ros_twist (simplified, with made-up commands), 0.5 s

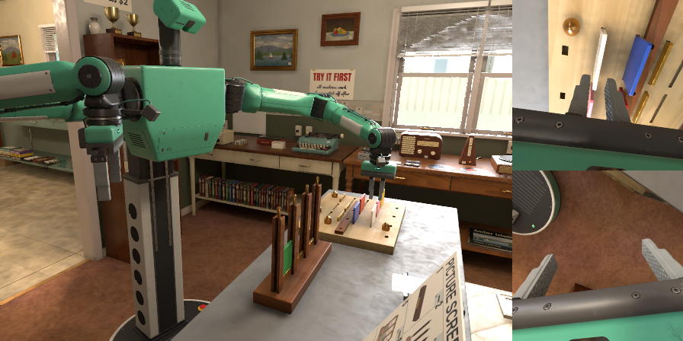R 437 -411 320, 0 0 -100, 82 -58 0, 110. L 607 455 129, 0 -1 -100, -96 -28 0, 20. Base. Camera 1106 -704 527, -66 71 -25, 73 68 1

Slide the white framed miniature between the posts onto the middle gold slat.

right_twist: {linear: {x: 0.000, y: 0.000, z: 0.000}, angular: {x: 0.00, y: 0.00, z: 0.00}}
right_gripper: {position: 0.110}
left_twist: {linear: {x: 0.002, y: -0.004, z: 0.000}, angular: {x: 0.00, y: 0.00, z: 0.00}}
left_gripper: {position: 0.020}
cmd_vel: {linear: {x: 0.000, y: 0.000}, angular: {z: 0.000}}
